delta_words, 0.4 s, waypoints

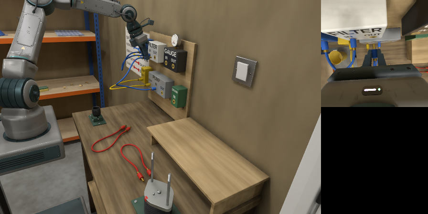R -62 245 1105, 37 91 20, 48 0 -88, 15. Camera 582, 2 43 90, 100 -5 0

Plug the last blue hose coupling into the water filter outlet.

R right 25 down 2 away 13 tipaway 1 tipright 1 close 15
